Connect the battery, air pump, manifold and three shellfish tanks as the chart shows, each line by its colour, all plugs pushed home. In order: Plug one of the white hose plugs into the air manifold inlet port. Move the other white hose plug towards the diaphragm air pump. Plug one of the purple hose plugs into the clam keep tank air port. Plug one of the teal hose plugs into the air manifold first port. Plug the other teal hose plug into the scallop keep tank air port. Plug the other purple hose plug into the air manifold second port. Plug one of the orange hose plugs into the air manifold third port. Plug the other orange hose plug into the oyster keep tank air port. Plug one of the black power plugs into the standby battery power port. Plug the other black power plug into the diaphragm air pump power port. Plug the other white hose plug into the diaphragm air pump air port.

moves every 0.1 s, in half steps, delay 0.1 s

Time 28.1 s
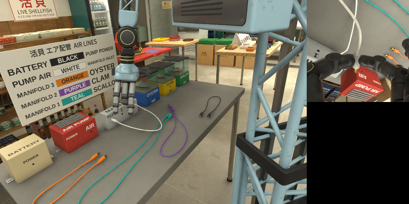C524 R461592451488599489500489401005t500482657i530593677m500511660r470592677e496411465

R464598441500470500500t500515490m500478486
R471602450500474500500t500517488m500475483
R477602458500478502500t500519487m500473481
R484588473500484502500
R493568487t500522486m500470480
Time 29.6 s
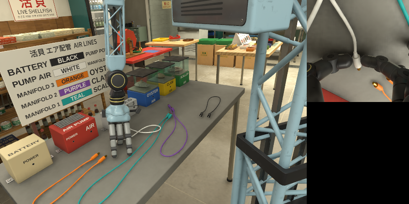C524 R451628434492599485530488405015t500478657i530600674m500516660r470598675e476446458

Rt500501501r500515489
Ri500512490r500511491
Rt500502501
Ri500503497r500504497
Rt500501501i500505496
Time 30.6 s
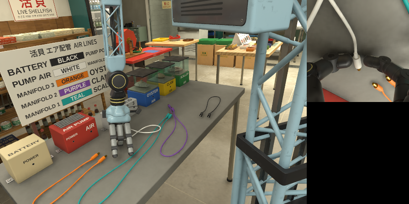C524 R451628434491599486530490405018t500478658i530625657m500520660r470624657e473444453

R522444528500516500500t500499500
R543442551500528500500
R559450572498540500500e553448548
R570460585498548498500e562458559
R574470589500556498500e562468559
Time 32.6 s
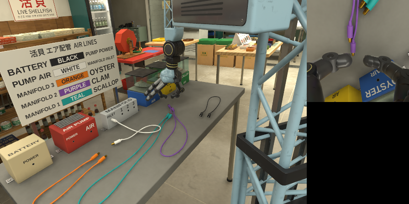C524 R512612512487599510402489482019t500477658i530625657m500520660r470624657e531428495

hold
hold
R500514498500494500500
R498528500500490500500
R498542500500484500500
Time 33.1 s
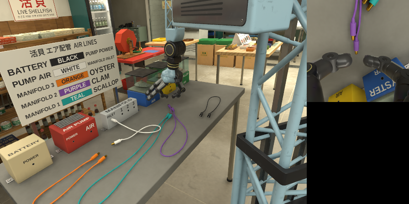C524 R513614513487599510402489482019t500477658i530625657m500520660r470624657e531430495

R496548500500482500500
R498552498500486500500
R498548502502492500500
R500538500
R500526498500498500500
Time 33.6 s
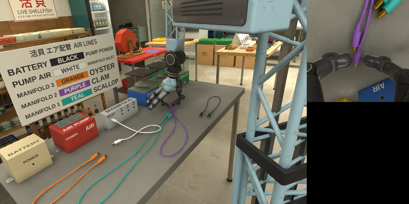C524 R512626513486599508405490470019t500477658i530625657m500520660r470624657e531442498

R500514500
Rt500503501m500497500
Rt500503502m500495500
hold
Rm500495500
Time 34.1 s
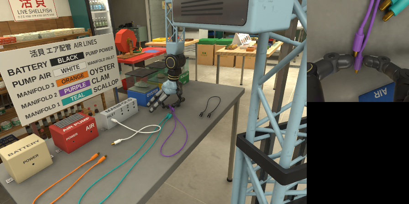C524 R513629513487599508405490469013t500481655i530625657m500518660r470624657e530445498

Rt500497502m500499500
Rt500504499i500496504m500488494r500496503
Rt500511494i500493506m500477485r500494505
Rt500517490i500493506m500471478r500492506
Rt500517491i500492506m500473480r500492506
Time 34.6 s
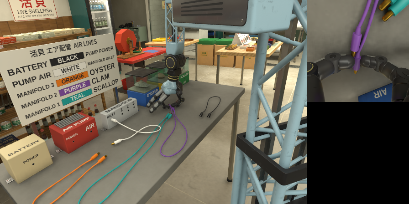C524 R513629513487599508406490469007t500483655i530622659m500513659r470621659e530445498

Rt500518491i500492506m500472482r500492506
Ri500492506r500492505
Ri500492505r500492505
Ri500492505m500472481r500492505
R500494500i500492505r500494504
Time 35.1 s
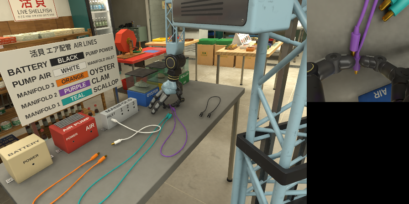C524 R513629513487599508406490469005t500483655i530611668m500512658r470609668e530445499

R504472504i500492505r500494504
R521446520500492500500t500518489i500492505r500493504
R543430539500480500500t500515491i500494503m500476484r500492504
R564434557500472498500t500512493i500494503m500480488r500491504
R575448569500468496500i500497501r500493504
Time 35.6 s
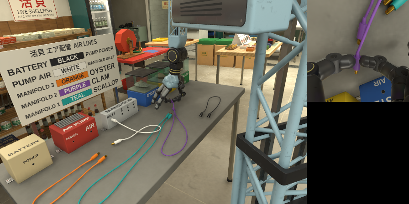C524 R517620517486599507408490462005t500484656i530600674m500512659r470599674e539436500

R579464578500466494500t500515491i500497501m500476484r500496502
R580478586502466494500t500517489m500473481r500499501
R569492595507464492500t500518489i500498501m500472480e595518513
R545508603511462487500t500520488m500470479r500501499e537534511
R505522603511466485500e495546510
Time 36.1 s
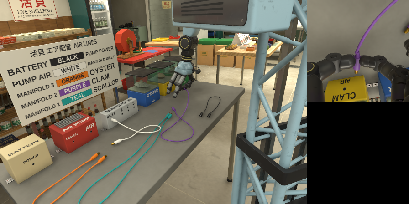C524 R537611538490599506424496435005t500484656i530595676m500512659r470593677e571433504

R467532594511474487500e459556509
R450536577511484493500
R450532553
R464522528504498498500
R481510511
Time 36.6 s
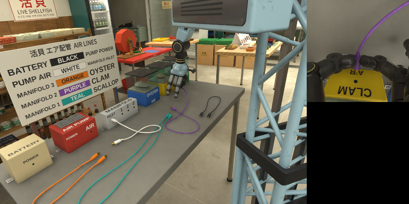C524 R530619561497599512439508421005t500485656i530595677m500512659r470594676e566449507

Rt500518488i500499500m500471480
Rt500516490i500497501m500475485r500497502
Rt500512493i500495502m500480489r500493503
R498500502t500509495i500495502m500485493r500495502
R494500506500498500500i500499500r500499500
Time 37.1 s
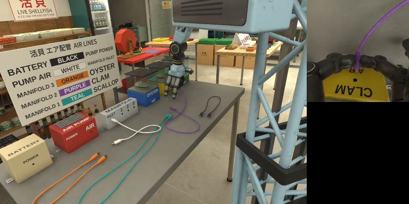C524 R529620562498599513439509421005t500484657i530592678m500513660r470591678e565449507

R491500507498496498500i500502499r500503499
R493498508498496498500i500504498r500504498
R493498508498496500500
R491498509500496500500r500503499
R493500510500496498500
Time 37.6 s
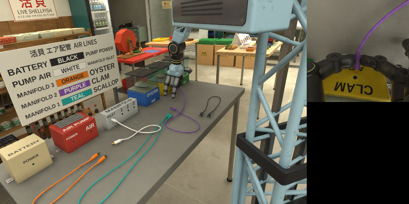C524 R527620564498599511442508419006t500484657i530593677m500513661r470592677e565451507

R493500508498494498500
R493502508500496502500
R493504508506498506500
R494504506507498511500
R492504503509498513500
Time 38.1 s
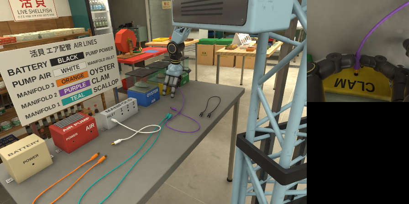C524 R525620566497599512445508417006t500484657i530593677m500513661r470594676e566453508

R496500504509500513500t500511493i500501500m500483490
R496496504507500511500t500510494m500485492
R496492504505498510500
R494490504505498508500t500511493m500483491
R492486503506500506500t500514491m500480488
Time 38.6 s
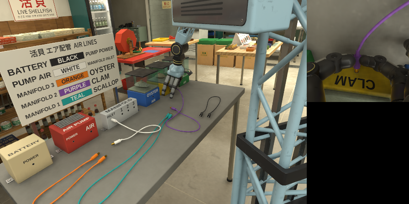C524 R524620567486597519445508417005t500484657i530595676m500512661r470594676e570452508

R490488503504500504500t500516489m500476484
Rt500518487m500473481
Rt500520485m500470478
Rt500521484m500469477
hold
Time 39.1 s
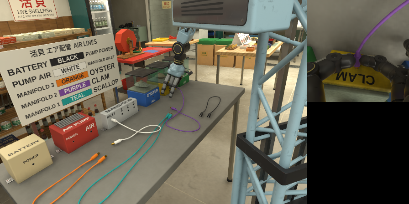C524 R523619567484596521444508417006t500484658i530594677m500513661r470594676e570450507

R494496502
R490496501506498502500
R488496503508498503500
R486496503508500499500
R484496505
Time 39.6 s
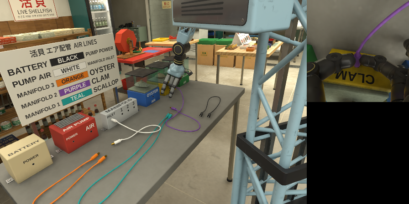C524 R523619568483596523445510417005t500484658i530594677m500513661r470594676e567449507

R479496509
R481496511502498500500
hold
hold
R483496509
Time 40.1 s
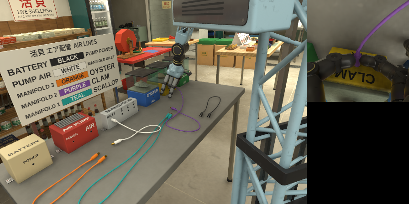C524 R522619568484595525445513418005t500484658i530594677m500513661r470594676e561448507

R481496509t500520487m500468475
R479496511
R477498510
R477498510
hold
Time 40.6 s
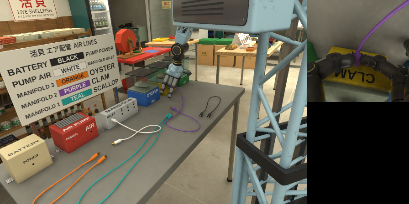C524 R521619569484595526445513418006t500484658i530594677m500512661r470594676e561449507

hold
hold
R494498502t500511493m500482489
R498500500t500500499m500499500
R500500500t500499500m500501500
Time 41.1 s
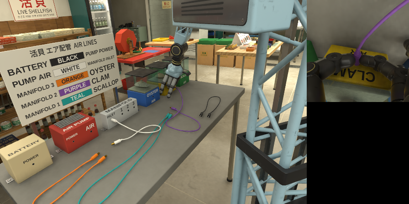C524 R520619569484595526445513418006t500483658i530594677m500512661r470594676e560449507

Rt500499500
Rt500499500m500501500
Rt500498500m500501500
R502500500t500494500i500502499m500505500r500502499
Rt500495500i500516492m500506499r500515492
R500500500t500498500i500522487r500520489
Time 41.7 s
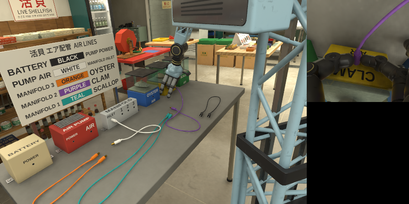C524 R520619569484595526445513417011t500480658i530595676m500515661r470594676e561449507

Rt500502500i500522486m500501499r500520488
R505492492t500500499i500515489m500502500r500515489
R516476479t500499500i500509492m500501500r500510493
R531456462t500499500i500505495r500511492
R548442445i500503497r500513491
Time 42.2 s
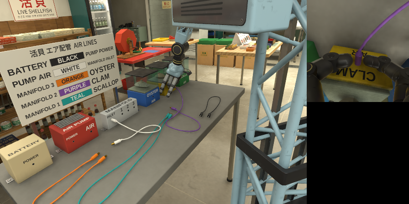C524 R523617568484595526444513418018t500478658i530621660m500520660r470609669e560446506

R545444427496506500500i500503497r500515488
R521454407494516500500i500503497r500507494
R491464395494524498500r500502498
R473472394492530497500i500503497e385450454
R465480395492532497500i500503497e397462453
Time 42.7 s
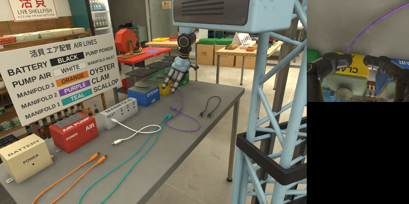C524 R528603545487596526435511425019t500478658i530618663m500520660r470624658e539423496

R467488393490536499500i500503497r500502498e401472451
R462492389490538499500r500503497e403478449
R458494387490540499500i500505496e411482450
R460498387490542501500i500506495
R464502387490542501500r500504496
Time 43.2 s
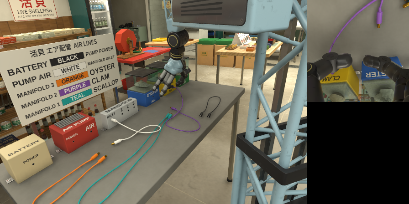C524 R519600519494597522415506448019t500478658i530616665m500520660r470622659e519418486

R462502387490542501500i500505496
R460502387490542503500i500505496
R460504389492542505500i500505496
R464508391492540505500i500503497
R464512389492538505500
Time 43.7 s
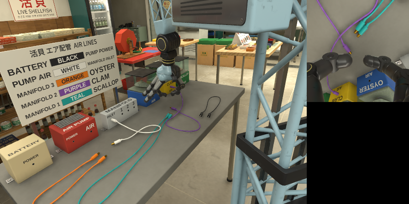C524 R509601488497599516401500486019t500478658i530622659m500520660r470622659e502417474

R462514389494538506500i500502498
R462516389494536506500
R464518389494534506500
R465520393496532506500e465532480
R465522397496528506500
